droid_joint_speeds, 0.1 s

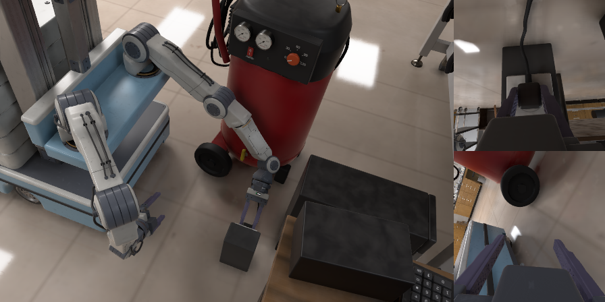R joints 42 86 110 -123 -55 53, 496 -154 149, 3 90 -43, 36 -40 -84, 80. L joints -8 104 33 69 60 52, 810 -89 113, 0 -82 -58, 100 1 -1, 35. Torso joints 155. Camera 849 -789 1317, -14 64 -76, 94 33 11

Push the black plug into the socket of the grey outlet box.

[0.01, 0.00, 0.00, -0.01, 0.00, 0.00, 0.00, -0.04, -0.06, 0.14, 0.06, -0.05, -0.07, 0.69, 0.000]
